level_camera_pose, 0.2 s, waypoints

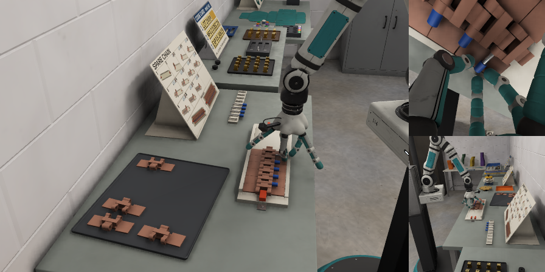R 244 671 1051, -2 100 0, 47 0 88, 21, tips 0 -18 147, 112 -36 130, 11 15 147, -11 15 146, -110 -35 132. Base. Camera 703, -1 50 87, 100 2 0
R561668513498600500547500588021t500500500i500500500m500500500r500500500l500500500 B500500500

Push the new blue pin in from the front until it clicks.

R564668514500600500531500595021m500501500l498499498
